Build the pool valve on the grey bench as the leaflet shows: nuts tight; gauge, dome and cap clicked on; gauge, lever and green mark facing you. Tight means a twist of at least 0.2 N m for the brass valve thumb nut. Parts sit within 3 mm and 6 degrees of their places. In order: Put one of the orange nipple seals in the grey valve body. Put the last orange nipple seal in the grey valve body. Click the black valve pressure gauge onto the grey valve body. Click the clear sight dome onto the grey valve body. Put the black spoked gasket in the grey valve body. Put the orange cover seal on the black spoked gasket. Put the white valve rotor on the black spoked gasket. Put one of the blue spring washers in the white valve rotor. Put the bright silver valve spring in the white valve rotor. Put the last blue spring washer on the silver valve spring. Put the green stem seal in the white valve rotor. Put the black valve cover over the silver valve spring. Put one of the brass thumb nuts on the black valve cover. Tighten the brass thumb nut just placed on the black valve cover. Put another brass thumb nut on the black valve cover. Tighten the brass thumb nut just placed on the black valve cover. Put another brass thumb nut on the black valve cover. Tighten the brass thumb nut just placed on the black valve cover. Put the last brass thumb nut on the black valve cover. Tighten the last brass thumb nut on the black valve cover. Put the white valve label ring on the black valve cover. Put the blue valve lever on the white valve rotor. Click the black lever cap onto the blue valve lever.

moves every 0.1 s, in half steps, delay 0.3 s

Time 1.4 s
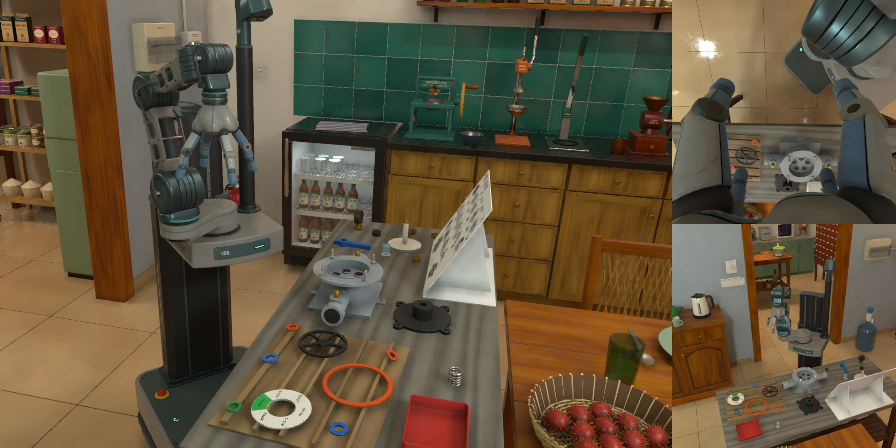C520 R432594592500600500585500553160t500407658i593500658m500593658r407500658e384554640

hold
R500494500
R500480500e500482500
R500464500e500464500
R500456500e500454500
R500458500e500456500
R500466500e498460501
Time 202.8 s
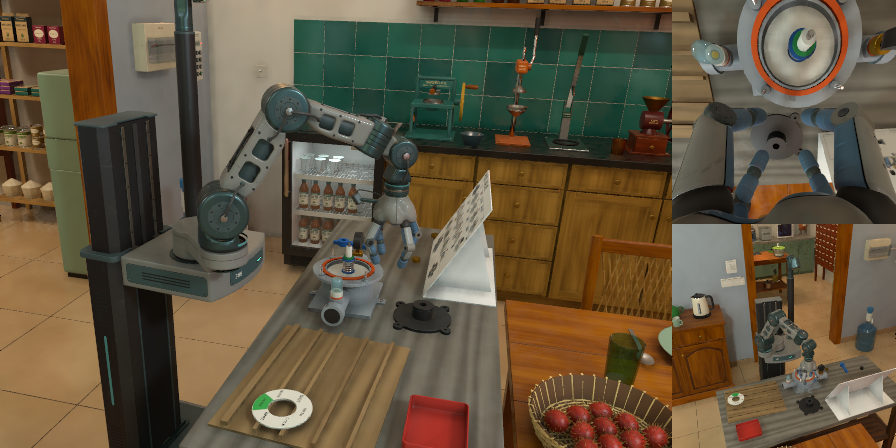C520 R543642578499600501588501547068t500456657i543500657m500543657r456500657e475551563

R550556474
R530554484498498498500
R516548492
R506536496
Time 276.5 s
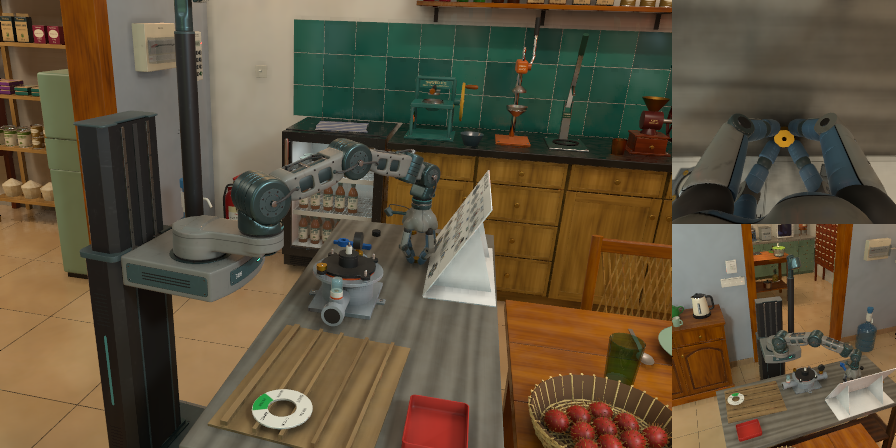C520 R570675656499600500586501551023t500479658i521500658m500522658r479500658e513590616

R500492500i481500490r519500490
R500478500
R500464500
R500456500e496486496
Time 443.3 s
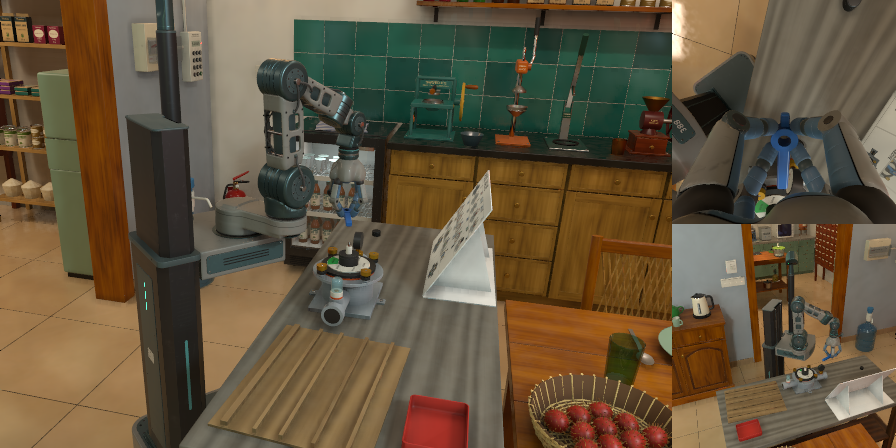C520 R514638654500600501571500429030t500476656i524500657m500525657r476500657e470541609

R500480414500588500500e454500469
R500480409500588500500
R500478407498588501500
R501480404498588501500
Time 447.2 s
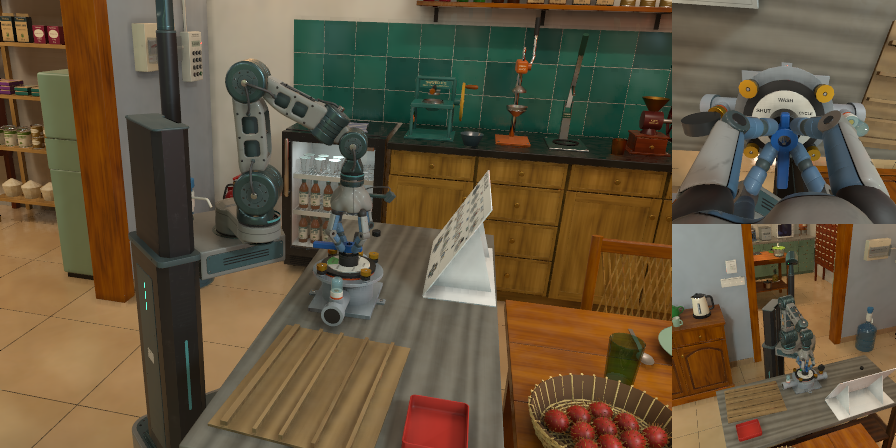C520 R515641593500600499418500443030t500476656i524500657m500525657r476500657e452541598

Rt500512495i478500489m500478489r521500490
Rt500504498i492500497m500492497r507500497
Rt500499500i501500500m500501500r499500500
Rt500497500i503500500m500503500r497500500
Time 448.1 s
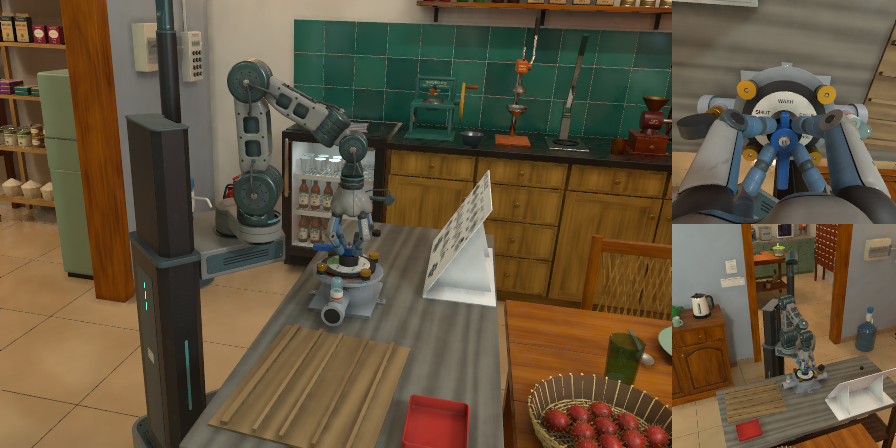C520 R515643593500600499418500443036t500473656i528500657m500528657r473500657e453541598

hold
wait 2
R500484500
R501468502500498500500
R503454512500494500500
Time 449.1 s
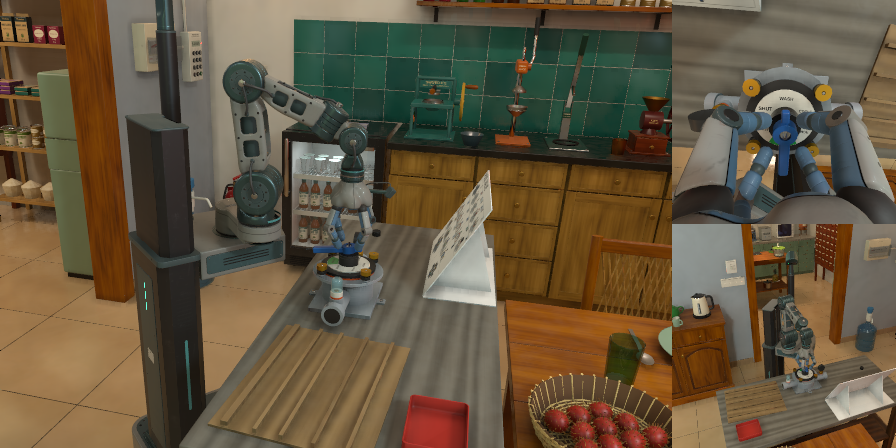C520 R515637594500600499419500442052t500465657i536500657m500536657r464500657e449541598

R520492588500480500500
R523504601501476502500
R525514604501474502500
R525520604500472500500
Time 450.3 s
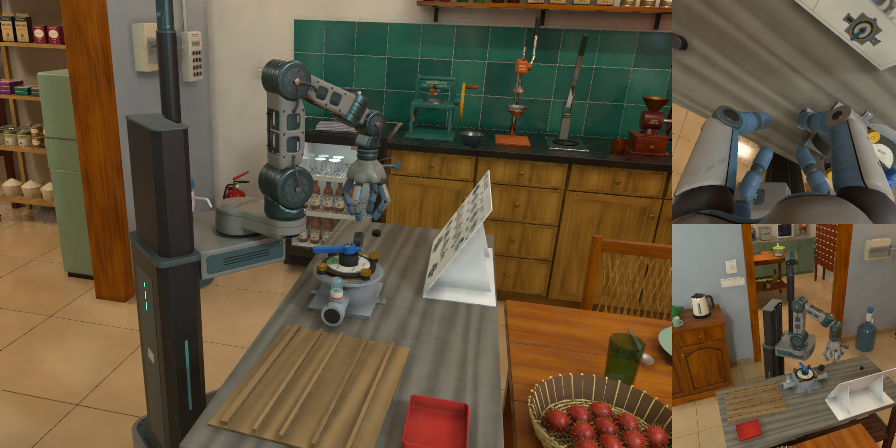C520 R528637649500600499457499410052t500465657i536500657m500536657r464500657e474541613

R524528602503470501500
R525530601502472499500
R524534600502472499500
R524536600502474499500
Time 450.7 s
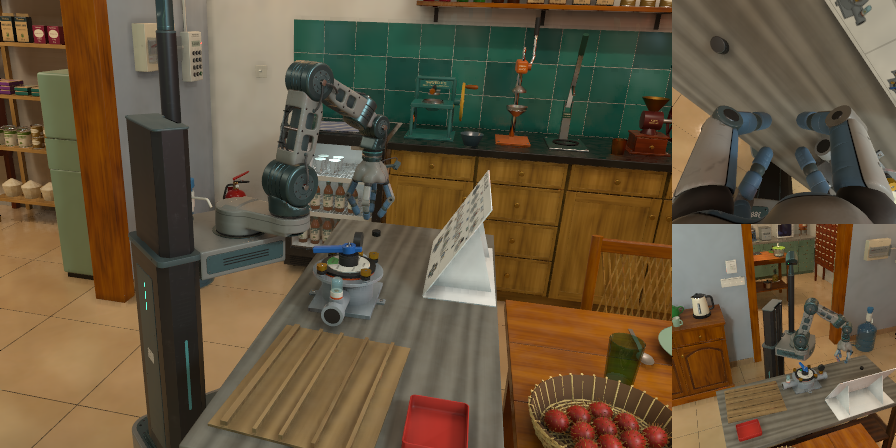C520 R533644671499600499479499402052t500465657i536500657m500536657r464500657e488543628

R523538598502476499500
R521542590501480497500
R519546579501484497500
R514546559502488499500
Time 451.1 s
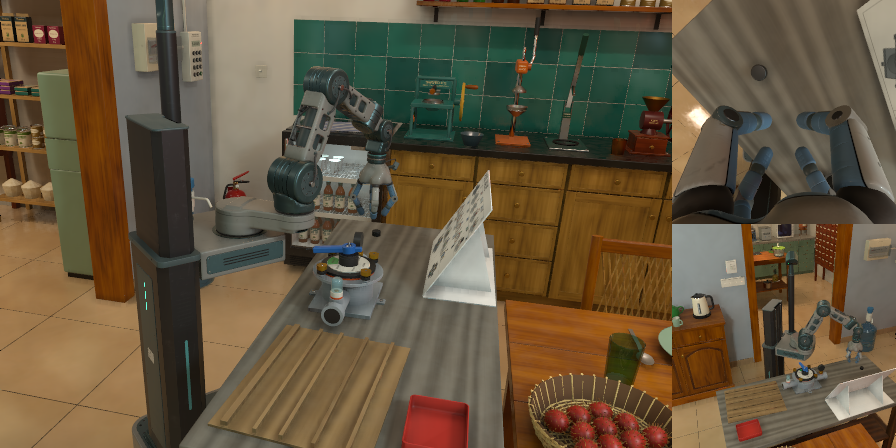C520 R538651693499600499500499400052t500465657i536500657m500536657r464500657e498548646

R510542541502492499500
R507532519
R501522506
R502510499502500499500
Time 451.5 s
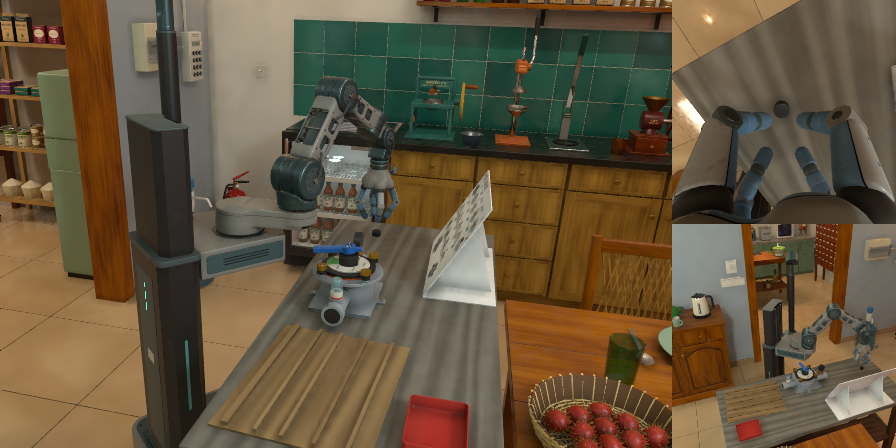C520 R541659708499600499512499401052t500465657i536500657m500536657r464500657e505556662

hold
hold
hold
R500500500
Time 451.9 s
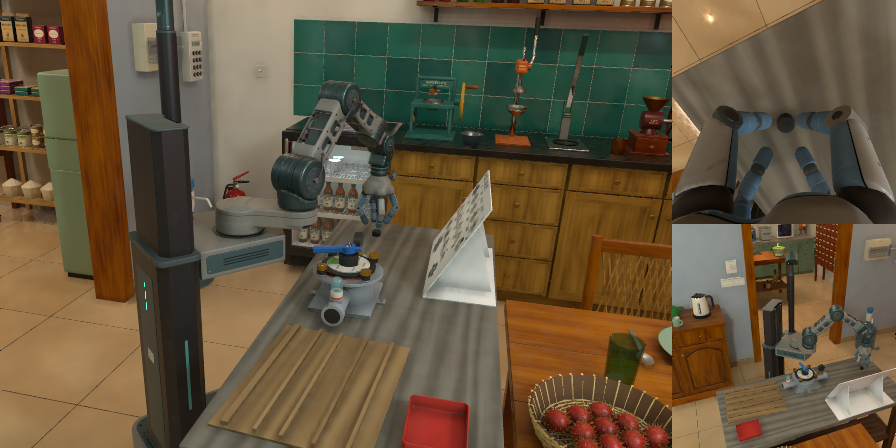C520 R542665712500600499514499401052t500465657i536500657m500536657r464500657e507559666

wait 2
R502512499t500502499i497500499m500497499r503500499
R503524501t500508497i487500496m500488496r512500496
R503534501502500499500t500503499i496500499m500496499r504500499e510518508
R502538499t500509498i487500496m500487496r513500496e510522506
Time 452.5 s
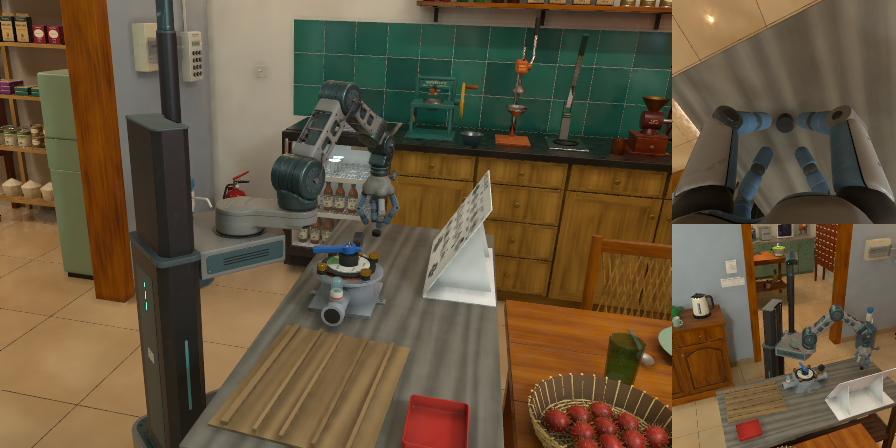C520 R542665712500600500514500401052t500465657i536500657m500536657r464500657e507558665

R502530499t500499501i499500501m500500501r500500501
R500518500t500506498i489500496m500489497r510500497
R498508501t500495502i508500503m500507503r492500503
R500502500r493500503
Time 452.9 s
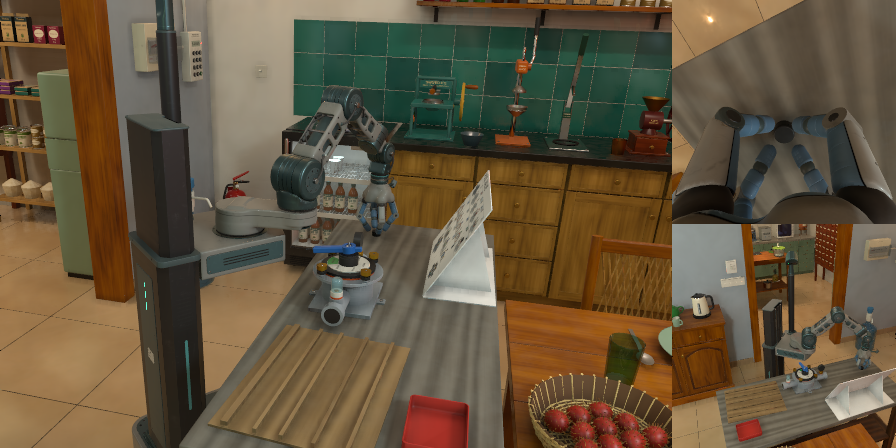C520 R543673712500600500514500401035t500472655i526500655m500526655r474500654e509562667

Ri511500504m500510504r490500504
R500500500i505500502m500505502r495500502
Rr498500500
hold
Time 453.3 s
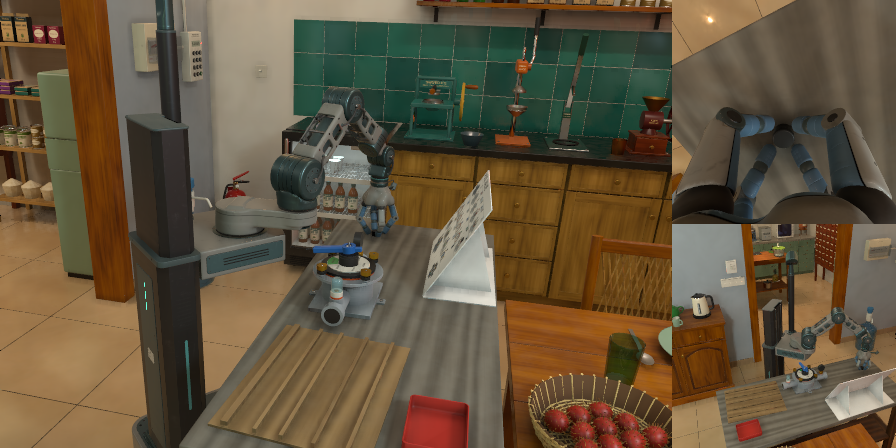C520 R543674712500600500514500401042t500469657i530500657m500529656r470500657e509563668

hold
Rt500511500i487500499m500487499r512500500
Rr511500500
Rt500512500i487500500m500487500r512500500
Rt500502499i496500499m500497499r503500499
Rt500510494i485500492m500484491r515500492
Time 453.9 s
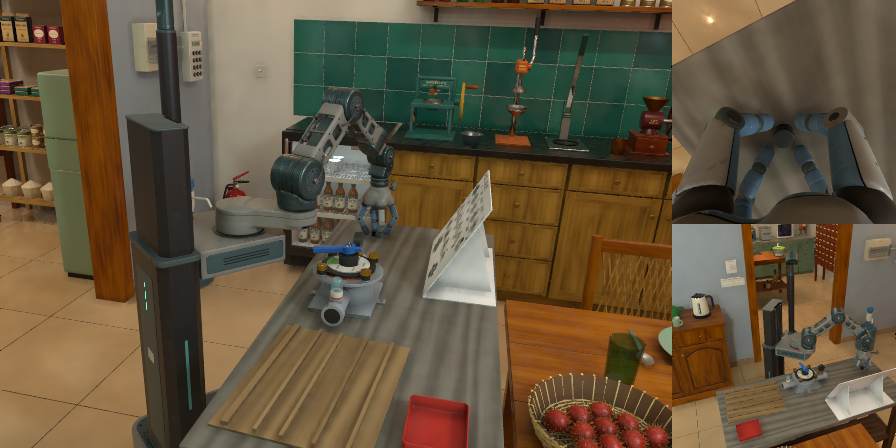C520 R543674712500600501514500401042t500469657i531500658m500531658r469500657e509563668

Rt500518489i472500483m500471482r528500483
Rt500523487i466500478m500465477r534500478
Ri468500479m500467478
R500492500t500521488m500467478r532500479
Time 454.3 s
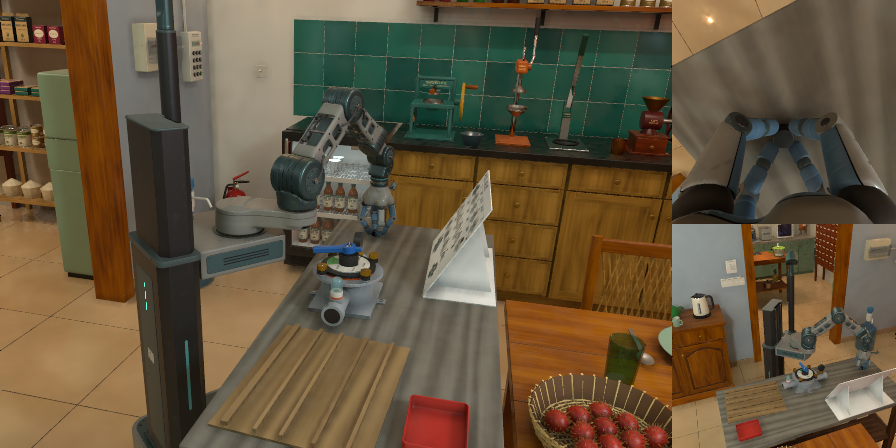C520 R543674712500600501514500401026t500477657i522500657m500522658r477500657e509563668

R500478500
R500464500
R500456500
R500462500
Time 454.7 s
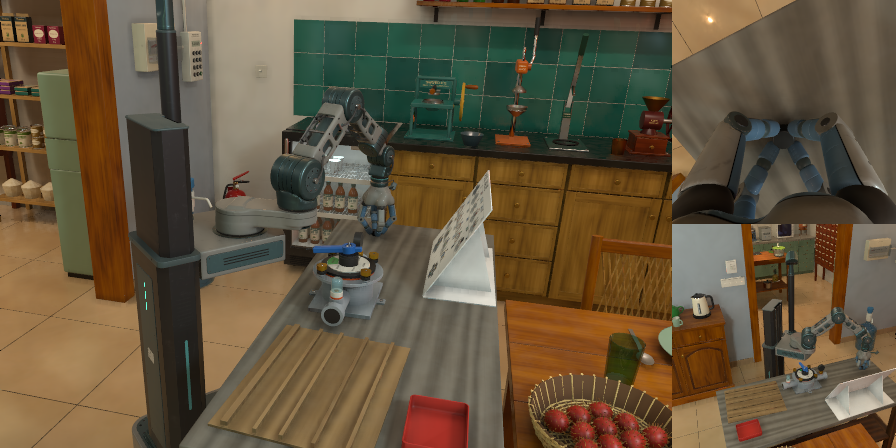C520 R543674712500600501514500401023t500479656i520500656m500521657r478500656e509563667

hold
hold
hold
hold
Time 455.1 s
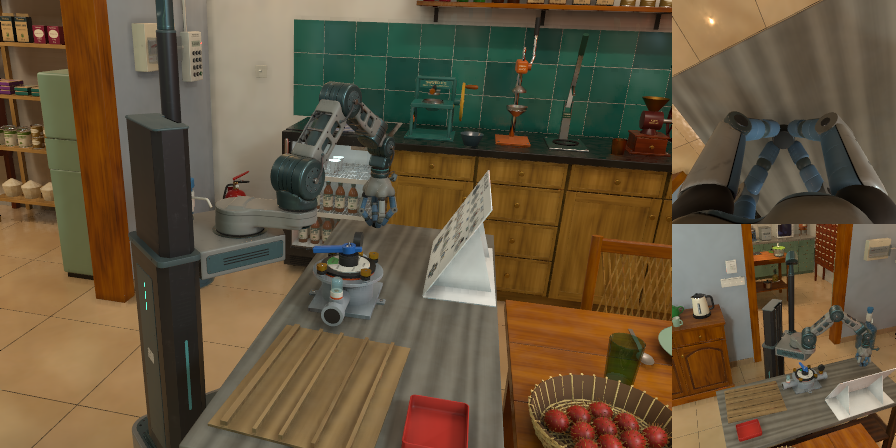C520 R543666712500600501515501401023t500479656i520500656m500521657r478500656e507559665

R501484497
R499470491
R493456472
R486450450
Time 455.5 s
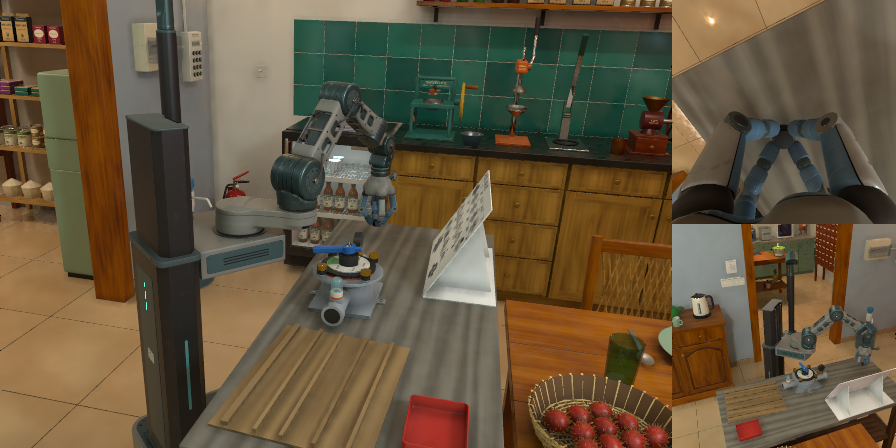C520 R543665712500600501514500401023t500479656i520500656m500521657r478500656e507559665

R482448427
R480452412498500501500
R478458404
R477464402
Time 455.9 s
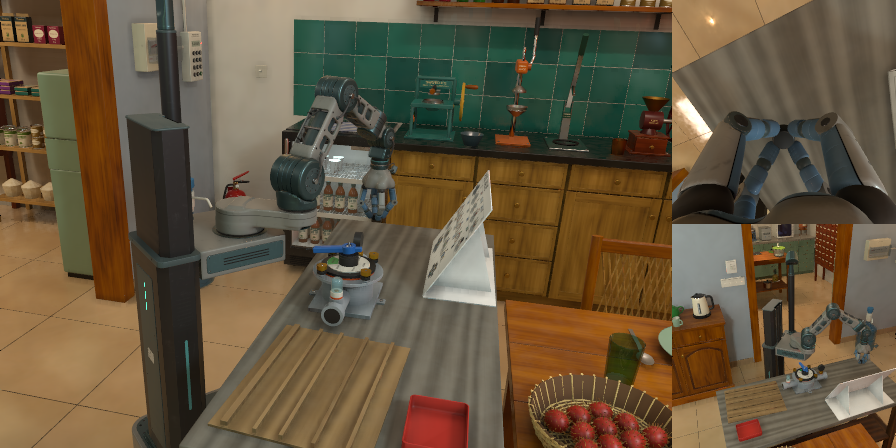C520 R542659708500600501514501401023t500479656i520500656m500521657r478500656e504554658

R476468400
R477470399
R477472399
R476474398
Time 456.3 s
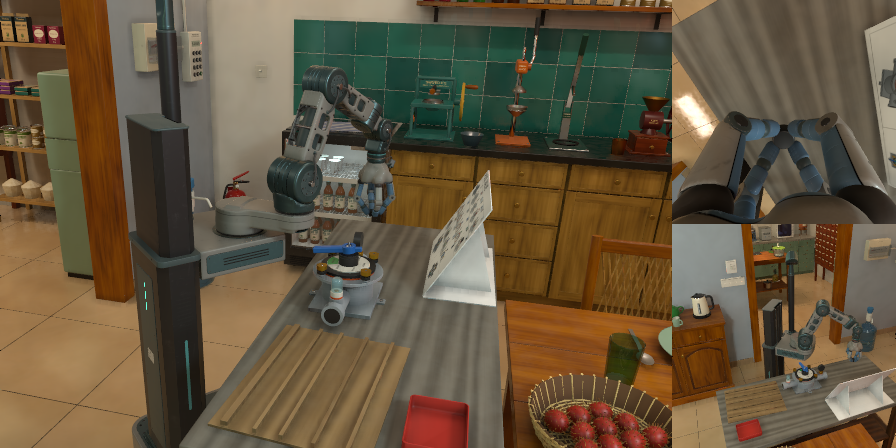C520 R537648687501600501514501401023t500479656i520500656m500521657r478500656e495546640

R475474399t500520489i468500478
R476474400
R476474400
R477474399
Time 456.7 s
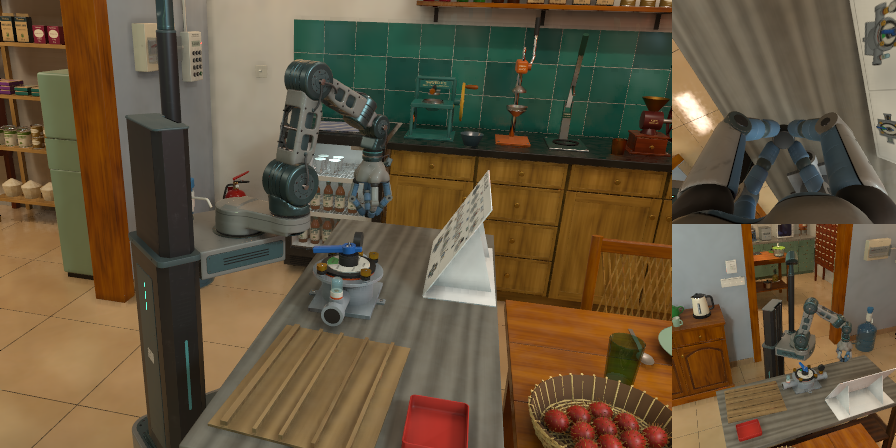C520 R532642666501600501514501401023t500479656i520500656m500521657r478500656e484542623

R476474398
R476474398
R477474399e441502456
R476474400
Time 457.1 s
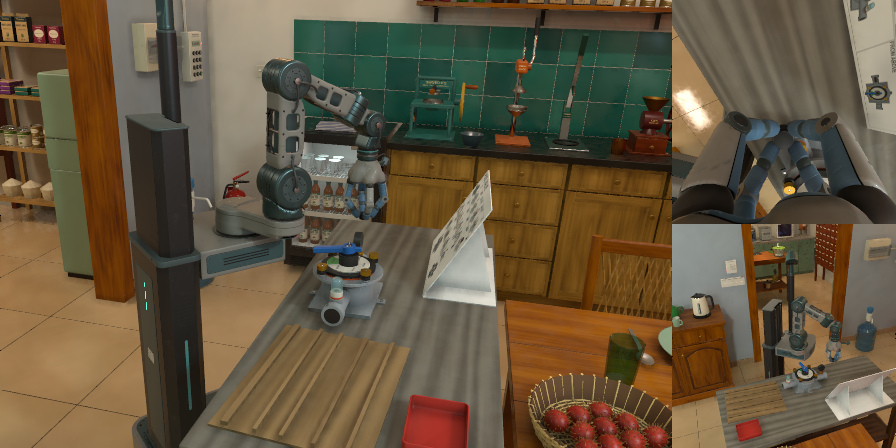C520 R527636644501600501515501401023t500479656i520500656m500521657r478500656e471540609

R475474399m499466477
R478476401
R479480406
R480484412
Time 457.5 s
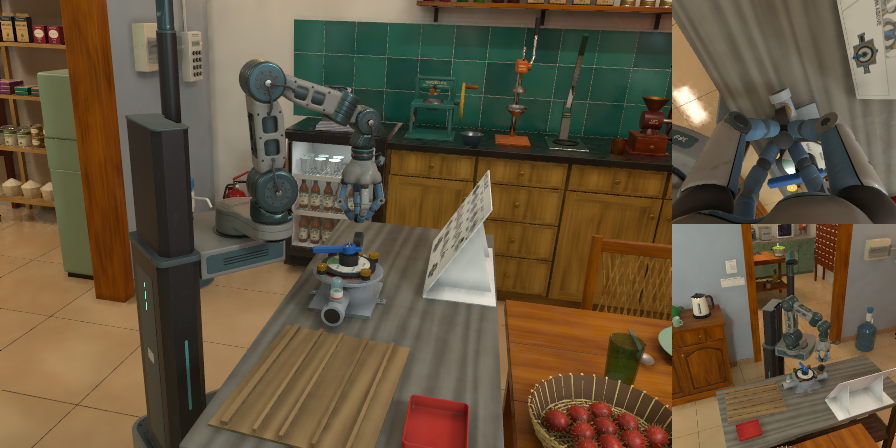C520 R522631622500600501515501401023t500479656i520500656m500521657r478500656e457541600

R482490427
R488494444
R493502465
R496508481
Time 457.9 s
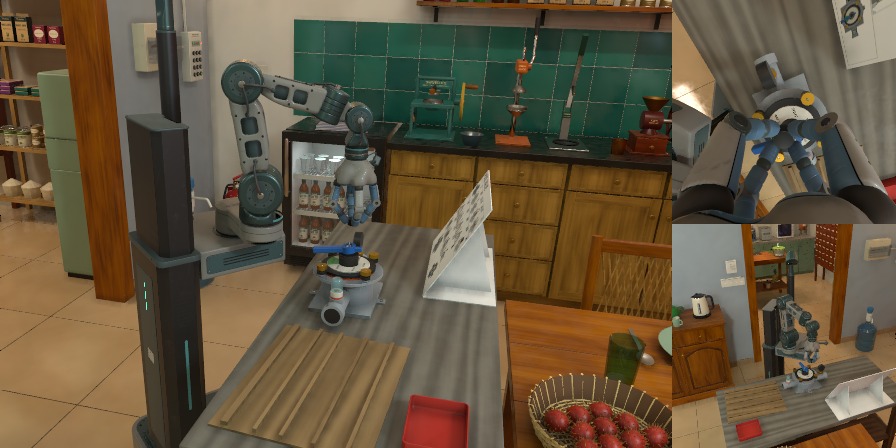C520 R517626602500600501515501401023t500479656i520500656m500521656r478500656e447541597

hold
hold
R500500500
hold
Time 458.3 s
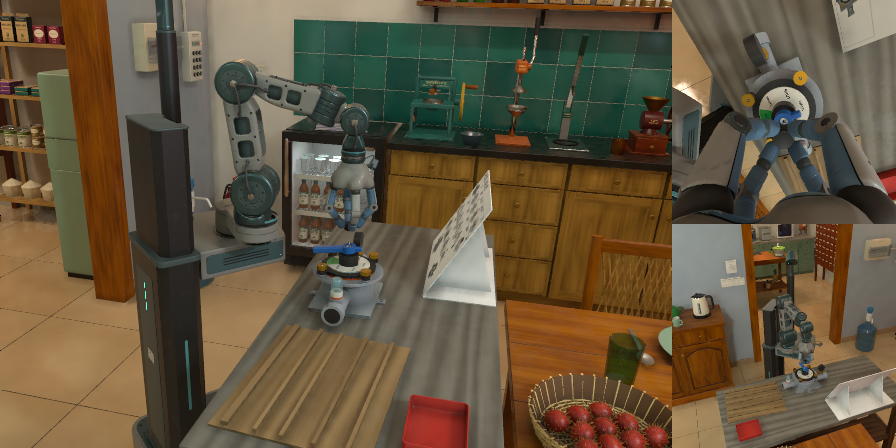C520 R515626594500600500515500401023t500479656i520500656m500521656r478500656e445541597

hold
R502504499
R502510499498500501500
R500520500
R500528500
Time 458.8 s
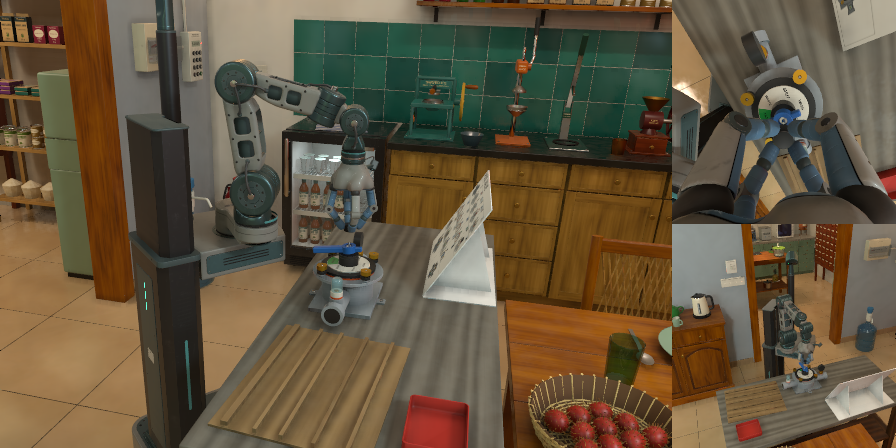C520 R515627593500600500514500401023t500479656i520500656m500521656r478500656e446541597

R500528500
R500524500
R500518500
R500512500
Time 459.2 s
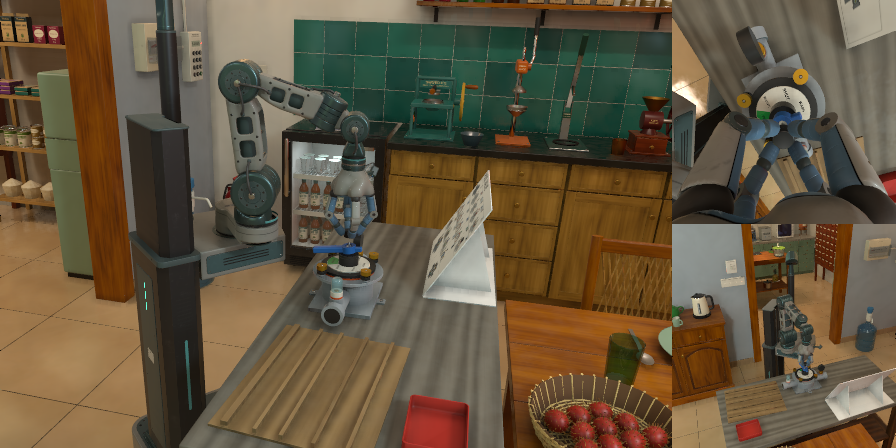C520 R515631593500600499514499401023t500479656i520500656m500521656r478500656e447541597

R500508500t500519490m499466477
R500506500
Rm499466477
Rm499466477
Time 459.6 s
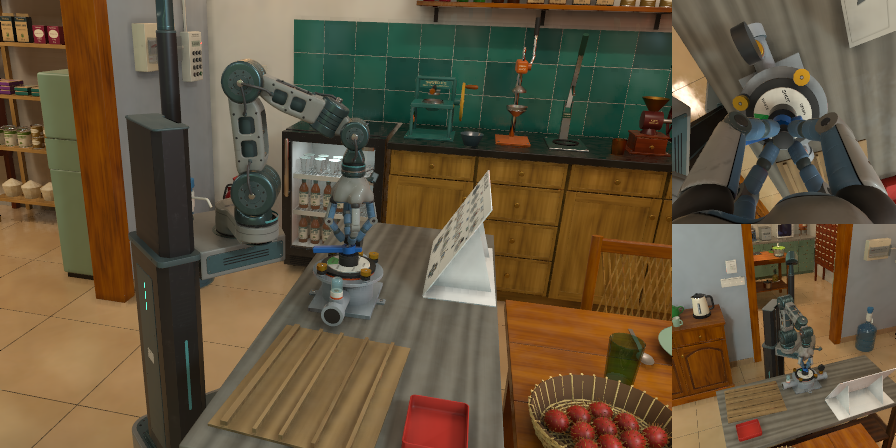C520 R515635593500600499514499401023t500479656i520500656m500521656r478500656e449541597

Rm499466477
Rm499466477
Rm499466477
Rm499466477
R500504500m498466477
R500502500m498466477
Rm498466477
Rm498466477
Rm498466477
R501502502m498466477
Rm498466477
Rm498466477
Rm498466477r533500479
R499502503m498466477
Rm498466477
R498502501m498466477
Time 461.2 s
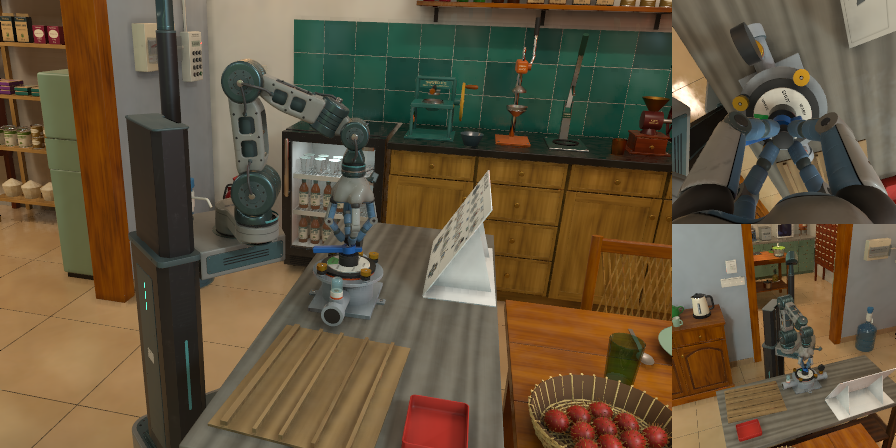C520 R515635593500600499514499401023t500479656i520500656m500521656r478500656e449541597

Rm498466477
R499500498m498466477
R499500498m498466477
Rm498466477
Rm498466477
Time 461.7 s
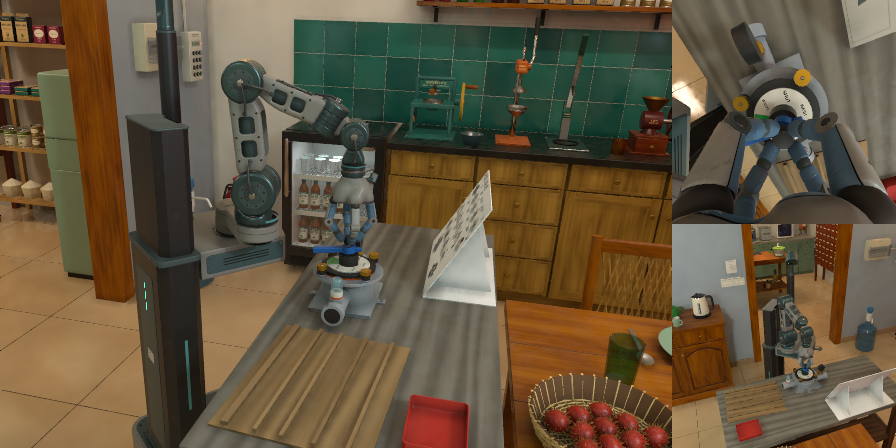C520 R515635593500600499515499401023t500479656i520500656m500521656r478500656e449541597

Rm498466477
Rm498466477
Rm498466477
Rm498466477
R500506500m498466477
R500512500t500519491m498466477
R500516500m498466477
R500516500m498466477
R500514500m498466477
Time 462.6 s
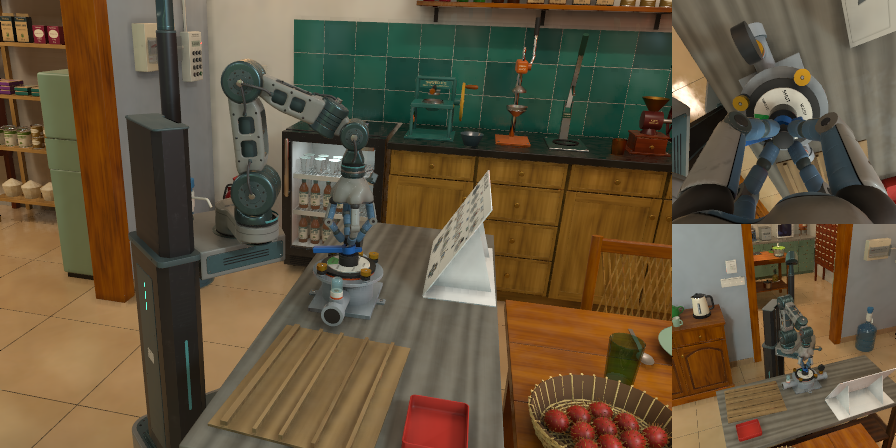C520 R515635593500600499514499401023t500479656i520500656m500521656r478500656e449541597

R500518500500500500500m498466477
Rm498466477
Rt500522488m500468479
hold
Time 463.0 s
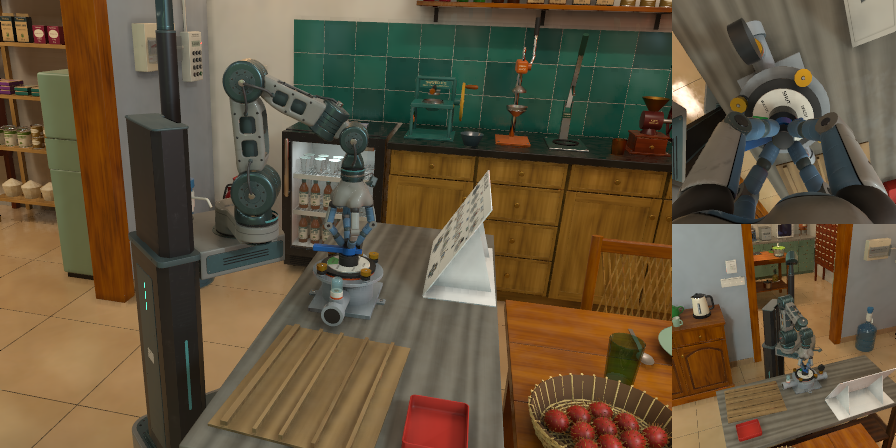C520 R515638593500600499514499401023t500478656i520500656m500520656r478500656e450541597

hold
R500508500
R500500500
R500494500
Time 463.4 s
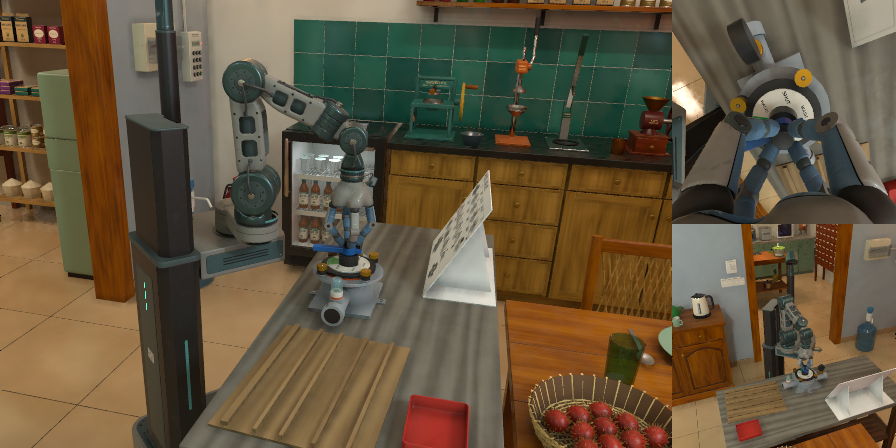C520 R515638593500600500515499401023t500479656i520500656m500521656r478500656e450541597

R500490500
hold
hold
R500498500t500518490i473500483m500472483r529500483
